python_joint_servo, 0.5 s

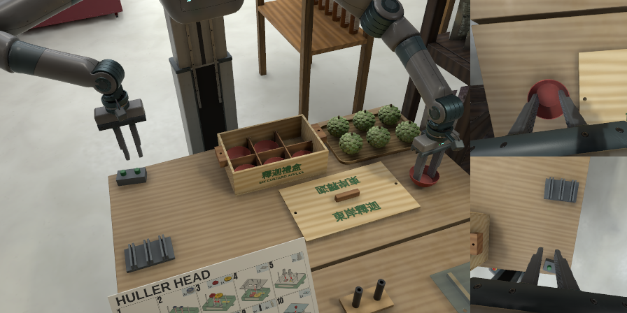R joints 69 72 -100 132 -116 73 -109, 386 -361 946, 0 0 -100, -10 -100 0, 26. L joints 57 35 -84 35 85 -60 0, 674 490 751, 0 0 -100, 0 -100 0, 46. Torso joints 867. Base. Camera 1349 -341 1692, -72 22 -66, 35 93 -8
right.servo_j([1.201, 1.255, -1.743, 2.309, -2.024, 1.268, -1.909])
right.gripper.move(0.026)
left.servo_j([0.991, 0.610, -1.473, 0.615, 1.488, -1.047, 0.004])
left.gripper.move(0.046)
torso.move(0.867)
base.move(0.000, 0.000, 0.000)

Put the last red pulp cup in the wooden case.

right.servo_j([1.199, 1.255, -1.744, 2.308, -2.026, 1.266, -1.909])
left.servo_j([1.038, 0.854, -1.566, 1.265, 1.339, -1.092, 0.466])
left.gripper.move(0.050)
torso.move(0.868)
